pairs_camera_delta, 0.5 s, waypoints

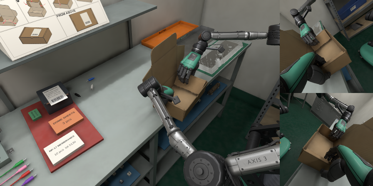R 250 -68 988, -4 80 60, -66 43 -61, 35, tips 15 23 123, 21 71 124, 4 74 125, -12 73 122, -28 72 109. L 116 62 866, 5 71 70, -60 58 -55, 5, tips 15 -37 123, 21 -56 125, 5 -57 125, -12 -59 121, -28 -56 109. Base. Camera 1470, -3 -74 -67

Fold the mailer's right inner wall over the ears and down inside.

R: position x=-1 y=+5 z=+5 rotation rx=+6.8 ry=+3.8 rz=-4.4 grip=-10 thumb thumb_x=+0 thumb_y=+5 thumb_z=+0 index index_x=+0 index_y=-6 index_z=+1 middle middle_x=+0 middle_y=-4 middle_z=+0 ring ring_x=+0 ring_y=-1 ring_z=+0 little little_x=+0 little_y=-4 little_z=+0 | L: position x=+0 y=+5 z=+3 rotation rx=-0.4 ry=-0.1 rz=-0.1 grip=-5 thumb thumb_x=+1 thumb_y=-12 thumb_z=-4 index index_x=-1 index_y=+7 index_z=-3 middle middle_x=+0 middle_y=+1 middle_z=-1 ring ring_x=+0 ring_y=+0 ring_z=+0 little little_x=+2 little_y=+3 little_z=-1 | base forward=+0 left=+0 turn_left=+0.0
